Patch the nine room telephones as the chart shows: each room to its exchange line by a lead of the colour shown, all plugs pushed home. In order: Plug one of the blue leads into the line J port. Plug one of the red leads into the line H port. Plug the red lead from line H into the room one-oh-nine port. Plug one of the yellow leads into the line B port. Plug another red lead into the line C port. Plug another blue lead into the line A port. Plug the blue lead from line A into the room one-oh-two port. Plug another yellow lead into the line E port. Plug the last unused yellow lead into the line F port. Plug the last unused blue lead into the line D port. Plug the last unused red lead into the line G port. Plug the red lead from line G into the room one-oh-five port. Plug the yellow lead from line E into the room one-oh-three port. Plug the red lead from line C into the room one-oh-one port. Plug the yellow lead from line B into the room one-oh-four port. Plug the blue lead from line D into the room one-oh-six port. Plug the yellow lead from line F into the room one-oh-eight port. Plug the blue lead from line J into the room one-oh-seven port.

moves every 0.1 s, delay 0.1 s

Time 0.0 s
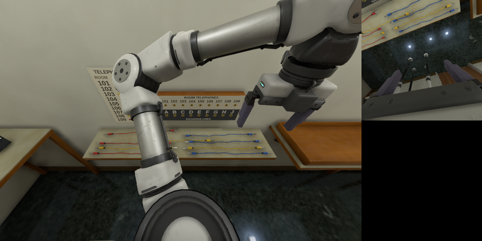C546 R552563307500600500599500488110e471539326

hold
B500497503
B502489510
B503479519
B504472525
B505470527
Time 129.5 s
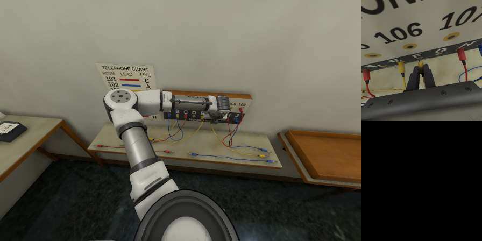C546 R542631380506587549599500489012e454562328

R501501513
hold
hold
R500500504501500500500
R500500501500500500515
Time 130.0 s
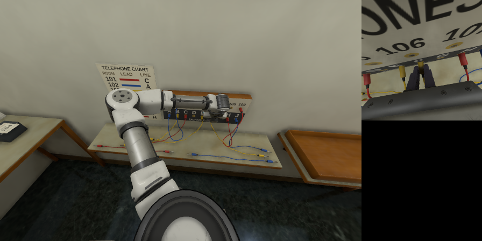C546 R543631382506587549599500489012e454563328

R500500500
hold
hold
hold
hold
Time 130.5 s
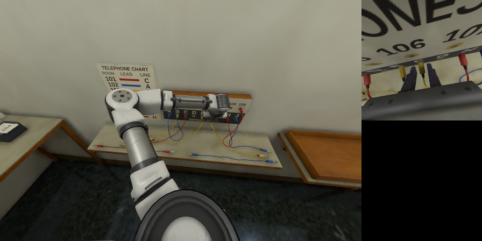C546 R542631381506587549599500489027e454562328

hold
hold
R499486492
R498474484500499500507e495482492
R493477479500492500500e496481492
R489491478500485500500e500488496
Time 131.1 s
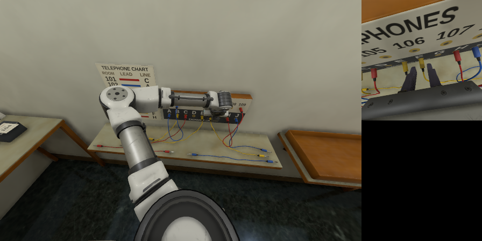C546 R542624377505587550600500490027e453559326

R487504479500482500500e503496500
R486512480500482500500e504499502
R486517481500481500500e505502504
R487519481500481500500e507505506
R488521482500482501500e508507507
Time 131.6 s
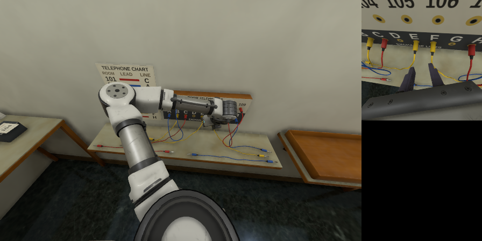C546 R534629365487587548596500527034e454557326

R488521482499482501500e507508507
R489521482499481500500
R489521483500481500500
R490522483500482500500
R490523483500482500500
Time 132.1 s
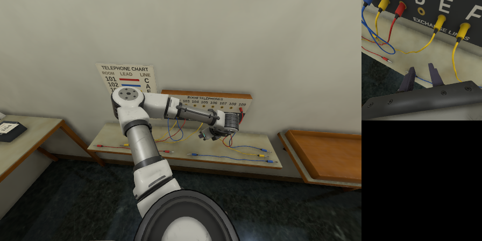C546 R528640356471587541582500558034e458564330

R490524484500481500500e508515507
R491524485500481500500
R492524486499482500500
R492525487499482500500
R493527489500483500500
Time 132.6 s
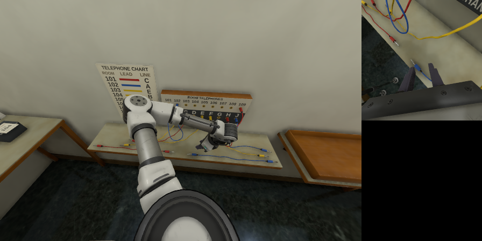C546 R523652349460587530560500580034e461571333

R495527492500486500500e507518504
R498517496500492500500e505511504
R499506499
R500501499
hold
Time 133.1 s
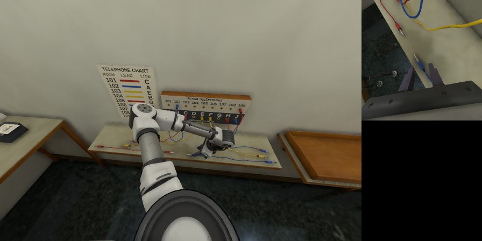C546 R521663346455586523546500589034e463581335

hold
hold
R495512501500496500500
R490524501500493500500
R492526501500495500500
R496520501500498500500
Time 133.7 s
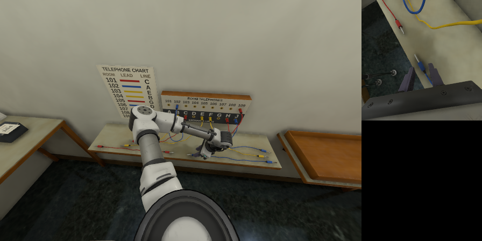C546 R519667346454587520541500591034e462584334

R499514500e503505501
R500509500
hold
hold
R500501500500500500466
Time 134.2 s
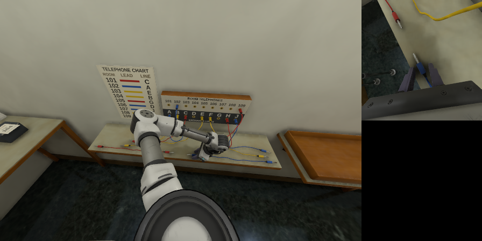C546 R519674346454586520539500592034e463588334

hold
hold
hold
hold
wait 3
R501491501
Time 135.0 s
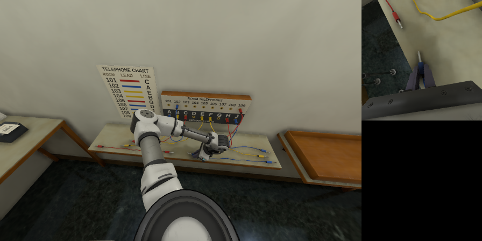C546 R518674346453586519539501592013e463588334

R500479502
R498465509
R497456518
R496452524e493468496
R495452526500500500500e494467495
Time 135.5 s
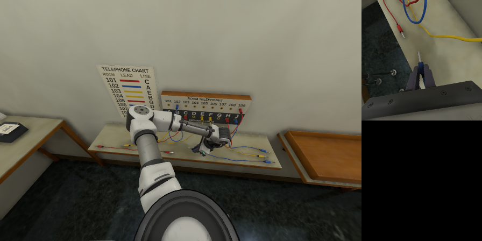C546 R518658351454587520540500592013e459577333

R494452526e496467494
R494452526e498457492
R494452526500503500500e499456490
R494454524500506500500e496467489
R495466517500512500500
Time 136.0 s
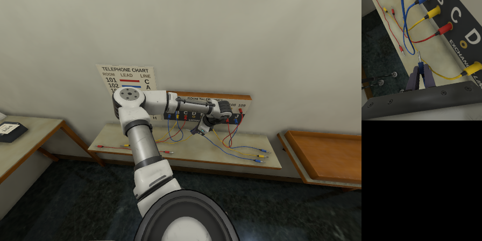C546 R515632365455587521542500591013e457557328

R496478511501517501500
R497485507501519501500e485498490
R498486507501519500500
R497487506500519500500
R497488505500519501500
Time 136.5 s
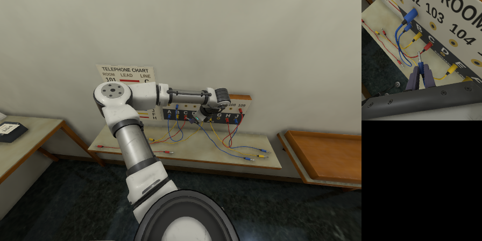C546 R513622370462586533565500576013e451555323

R498493502501519500500
R499499499501519500500e483498486
R501506496501519500500
R503511495500519500500
R504514496500519500500
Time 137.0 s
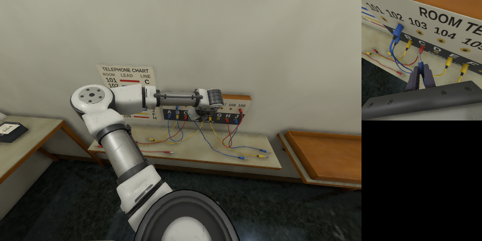C546 R513620371476586545588500548013e442554317

R503514497500519500500
R503514498500519500500e487507489
R504514499501519500500e488506489
R504514501501519500500
R504513503500519500500
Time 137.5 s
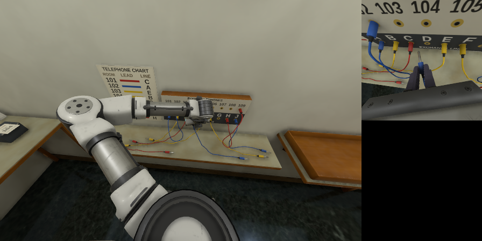C546 R515627369493586551599500514013e435559311

R504511508500516500500
R503508512501512500500
R502505508
R501501503500502500500
hold
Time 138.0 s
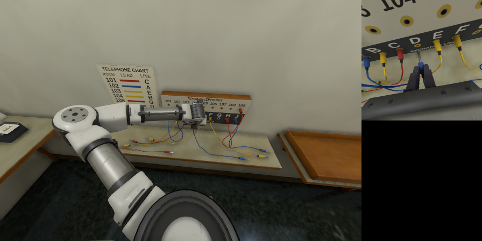C546 R516633373506585552599500489013e431563309

hold
R500500504
R501500509
R502501510
R501500509e506498505
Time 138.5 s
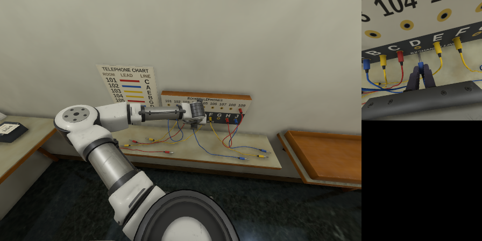C546 R517632375506585552599500489013e432564310

R500500509
R500499508
R501500505501500500500
hold
hold
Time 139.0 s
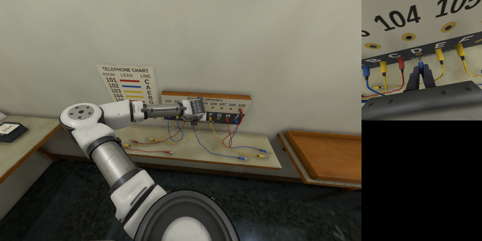C546 R517633379506585552599500489013e433564311

hold
R501499504
R501499509
R502499512
R502499514501500500500
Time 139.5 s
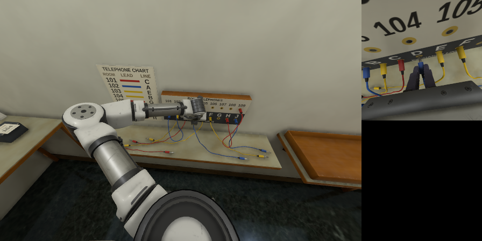C546 R518633381506585552599500489013e434564312

R502499514
R502500516
R502500515
hold
hold
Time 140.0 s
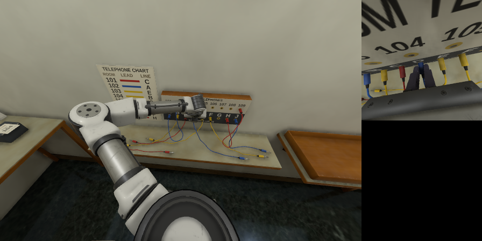C546 R518633384505586551599501490013e436565315

R501500506e501497500
R501500503501500500500e501496500
R500499500500500500514
hold
hold
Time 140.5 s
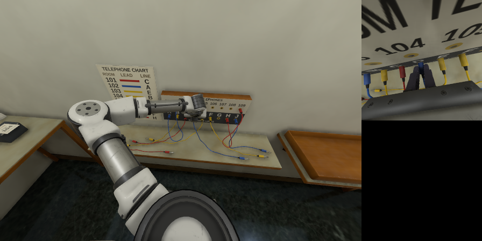C546 R518632384505586550599501490013e436563314

hold
hold
R500501499
hold
R500500500
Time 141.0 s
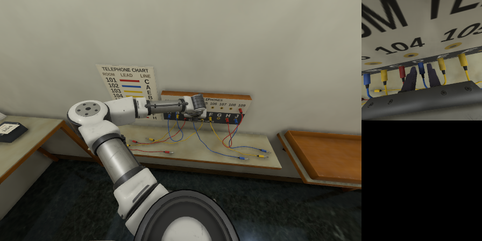C546 R518632384505586551599500490027e436563314

hold
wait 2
R499486492
R498473484500501500503
R495473477500508500500
R492481475499515500500e479489471
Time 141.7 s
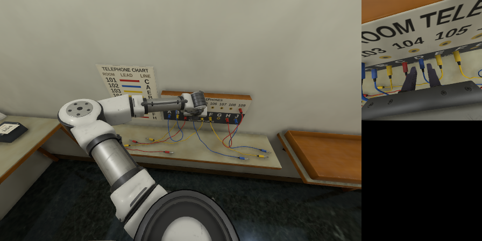C546 R517625380506586551599500488027e435561312

R488490473499519500500e476493465
R486495471500520500500e475501462
R485501470500520500500
R484505472500519500500
R482509474500519500500
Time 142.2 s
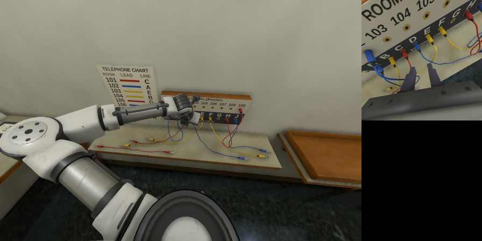C546 R510622365523586545589501454030e422559293

R481512475500520500500
R480516478499520501500e485517466
R479519481499519501500e488518469
R478521485500519500500e490519470
R478523487500520500500e492522474
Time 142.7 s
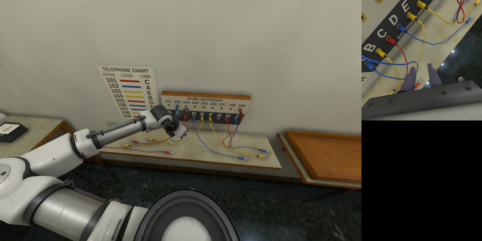C546 R500630353537586534567501426030e412569274

R478524490500520501500
R478525493499520501500
R478525496499520501500
R477525498500520500500
R477526500500519500500
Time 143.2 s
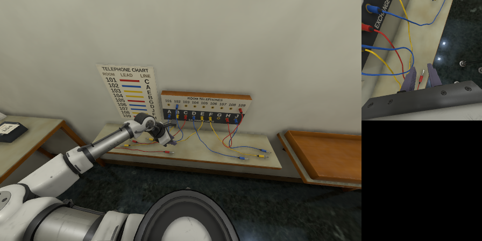C546 R487643349548586517533500406030e410584264

R478526502500519501500e502518506
R479526504500520501500e503513512
R479526504500519501500
R481528504500517501500
R486527504500515501500
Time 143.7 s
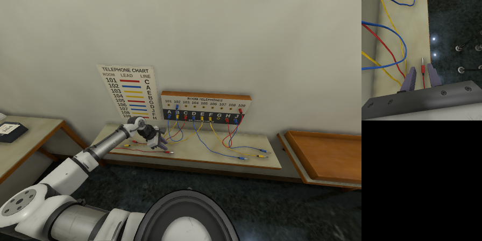C546 R477656350550587501502500400030e411592267

R492517503500509500500
R497506501
hold
hold
R505513500500500501500
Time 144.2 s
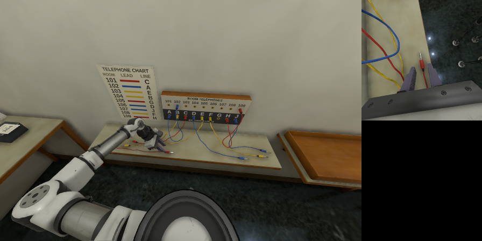C546 R474662351550586495491500400030e412596271

R510525500500501501500e503508508
R509526500
R503520500
R501514500
R500509500
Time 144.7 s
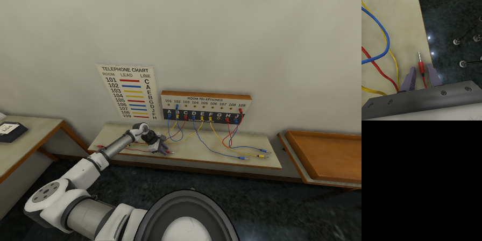C546 R477672351549587495490500401030e413600273

R500504500
R500501500
R500501500500500501470
hold
R500501500500500500500
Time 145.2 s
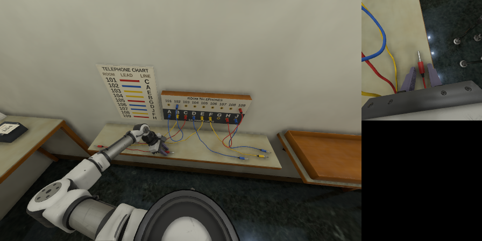C546 R477674351549587495490500401030e414601273

hold
hold
hold
hold
hold
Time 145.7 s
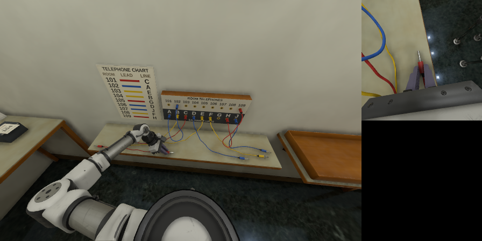C546 R477674351549587495490500401013e414601273

R500491501
R501478501
R503462502e496479500
R506452503e497474505
R512447505e498473507
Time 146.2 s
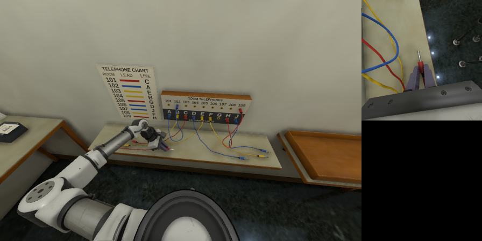C546 R478660352549587495490500401013e412594274

R516447506e500475510
R520448507e502475514
R524450508e503475516
R530453508
R534456509e509478524
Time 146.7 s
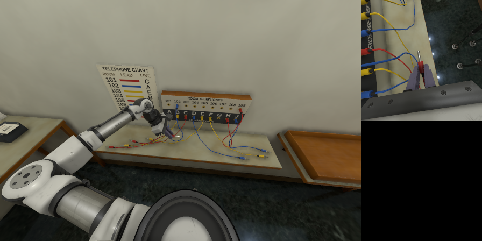C546 R489632356548587495490500401013e414580281

R539461509500500499500e511477526
R543466509e514479529
R546474508500499499500e516483530
R546481507500497499500e516485527
R538489505500490499500
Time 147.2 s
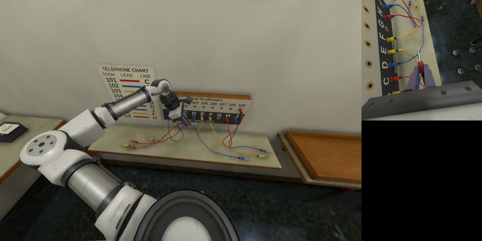C546 R512616360549587496492500400013e421570296

R529494504501484499500
R522497503501481499500
R520500503500480500500
R519502502500480500500e507477502
R519503502500480499500e510473503
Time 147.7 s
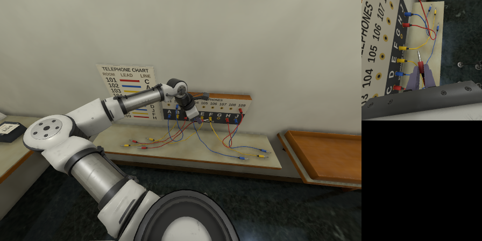C546 R524615362548587511522500402013e424563299

R519503502501480499500e511474504
R519504501500481500500e512484509
R519505501500481499500e510498513
R519507502500480499500e509507517
R518508502500480499500e514501518
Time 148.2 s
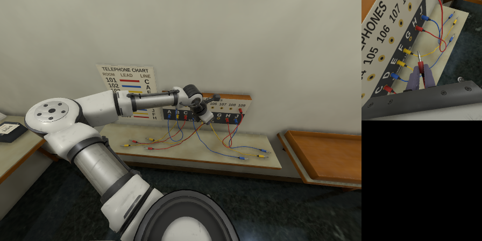C546 R534618362542586528555500416013e430554303

R517509501500480500500e518492518
R517509501500480500500e518503522
R517509502500480500500e519510525
R516511502500480499500
R515512502500480500500
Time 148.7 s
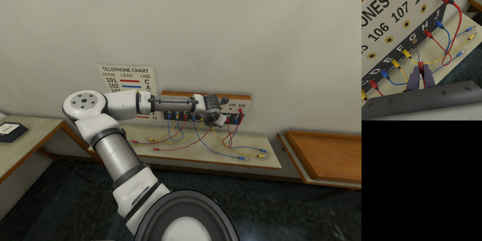C546 R544623363528586542583500445013e442556317

R515512502500480500500
R515513503500480500500
R514513504500480499500e531502521
R512513506500481500500
R510511510501484500500
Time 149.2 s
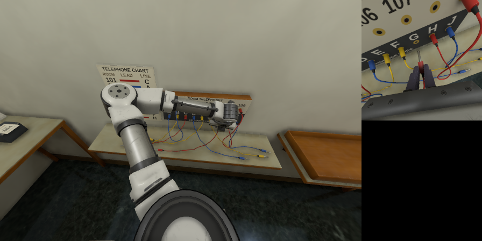C546 R551629365513586549597500475013e454557326

R508509512500488500500
R505505509500494500500
R502502503500498500500
R500500500
hold
hold
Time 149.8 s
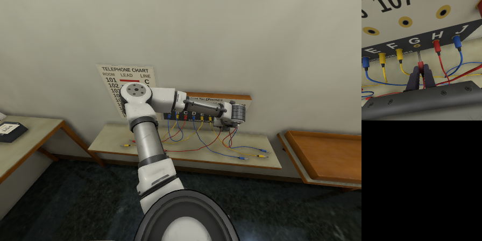C546 R554633369505586551599500489013e463560332

R500500504499500500500
R500500508498500500500
R500500509
R500500509
R501500508
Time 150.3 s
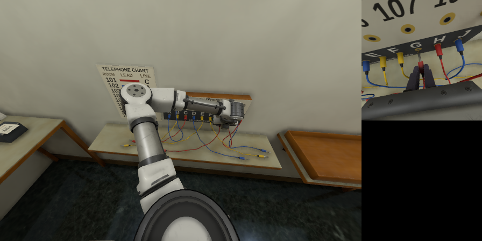C546 R554633372505587549599500489013e463560332

R501500508
R500500505
hold
hold
R500500505500499500500e501496500
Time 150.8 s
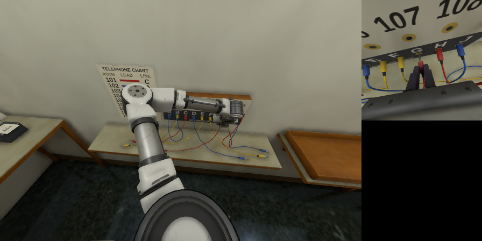C546 R554632374505587549599500489013e464561332

R500500509
R500500512
R501500514
R500500514
R501500516
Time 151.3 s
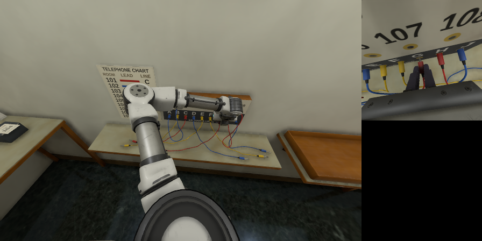C546 R555633378505588548599500490013e465561333

R500500513
hold
hold
R499500503501500500500
R499500501500499500514
R499500500
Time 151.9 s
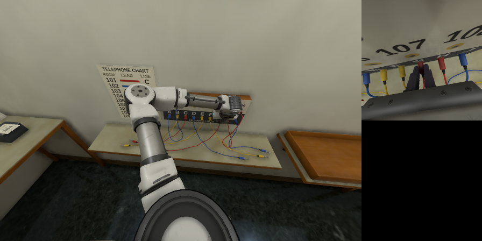C546 R555633380505588548599500489013e465562334

hold
R499500500500500500500
hold
hold
hold
